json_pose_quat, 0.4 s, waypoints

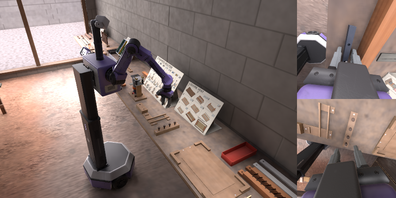R 333 -501 251, -1 0 -100, 30 -95 -1, 43. L 375 389 17, 16 -1 -99, 98 -9 16, 31. Base. Camera -543 -1534 1131, 48 70 -52, 82 -57 -1
{"right": {"position": [0.333, -0.501, 0.251], "rotation": [0.003, -0.989, -0.150, 0.002], "gripper": 0.043}, "left": {"position": [0.375, 0.389, 0.017], "rotation": [0.059, 0.735, 0.673, 0.055], "gripper": 0.031}, "base": [0.000, 0.000, 0.000]}

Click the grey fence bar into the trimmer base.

{"left": {"gripper": 0.000}}
